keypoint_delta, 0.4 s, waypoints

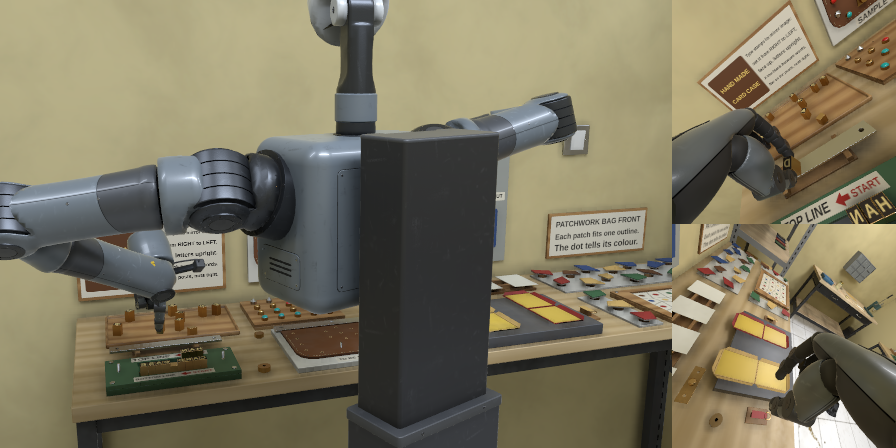R 221 355 1588, -1 100 1, 100 1 -3, 12, tips 16 26 123, 25 66 125, 6 44 75, -13 40 67. L -363 495 1387, -2 99 13, 36 12 -92, 5, tips 16 -31 123, 25 -59 125, 6 -45 64, -14 -42 57. Base. Camera 578, 0 21 98, 100 0 0

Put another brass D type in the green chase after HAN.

R500500500495500501504500500t500500500i500501500m500500500r500500500 L540516442494498514489498500t502490498i499510497r500500500 B500500500
